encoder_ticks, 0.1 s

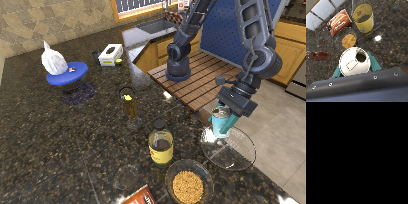R joints -102 24 -41 106 -25 42 -77, 498 535 1114, 58 1 -81, -28 -93 -22, 54. Camera 826 694 1543, -35 -63 -70, -83 55 -8
883,2319,1579,3254,1763,2528,1174,54

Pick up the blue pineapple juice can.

891,2330,1603,3246,1804,2429,1235,44
